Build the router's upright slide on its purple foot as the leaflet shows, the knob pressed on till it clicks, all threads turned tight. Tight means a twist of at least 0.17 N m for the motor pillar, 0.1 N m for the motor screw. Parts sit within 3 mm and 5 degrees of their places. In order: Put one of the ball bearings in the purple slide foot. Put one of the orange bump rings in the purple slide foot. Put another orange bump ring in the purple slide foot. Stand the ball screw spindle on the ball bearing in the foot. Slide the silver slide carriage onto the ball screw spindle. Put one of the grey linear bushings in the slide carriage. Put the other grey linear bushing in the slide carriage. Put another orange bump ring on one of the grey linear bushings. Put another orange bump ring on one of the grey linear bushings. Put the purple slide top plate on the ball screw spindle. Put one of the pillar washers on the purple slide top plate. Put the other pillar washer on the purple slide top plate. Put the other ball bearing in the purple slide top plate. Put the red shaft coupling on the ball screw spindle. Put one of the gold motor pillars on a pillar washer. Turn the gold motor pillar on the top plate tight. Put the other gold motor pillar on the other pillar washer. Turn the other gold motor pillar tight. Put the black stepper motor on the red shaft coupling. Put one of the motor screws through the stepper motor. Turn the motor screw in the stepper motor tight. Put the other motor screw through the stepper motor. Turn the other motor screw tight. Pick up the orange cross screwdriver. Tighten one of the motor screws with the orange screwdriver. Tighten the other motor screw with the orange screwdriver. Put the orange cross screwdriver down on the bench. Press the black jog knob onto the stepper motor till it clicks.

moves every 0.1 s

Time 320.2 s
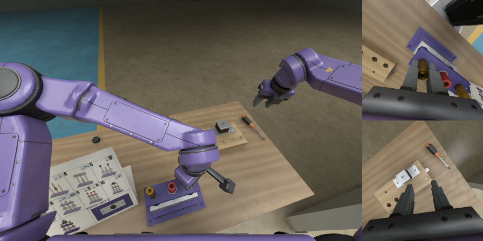C550 R586600358506594534598500483038e623542266 L511617287500600500423500436022e431541302 E500550

L500499500500542500500
L500499500500542500500
L500499500500542500500
L500499500500542500500
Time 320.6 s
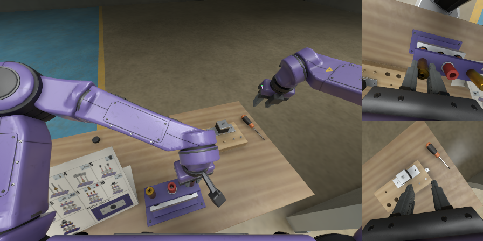C550 R586600358506594534598500483038e623542266 L511617287500600500404500473024e431541302 E500550

L500499500500542500500
L500499500500541500500
L500499500500541500500
L500499500500539500500
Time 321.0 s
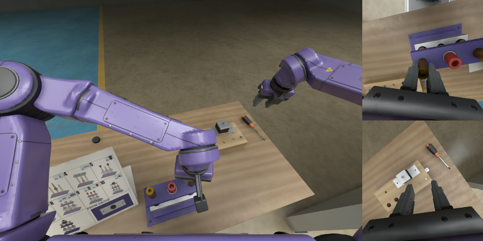C550 R586600358506594534598500483038e623542266 L511617287500600500401500510022e431540302 E500550

L500499500500530500500
hold
hold
hold
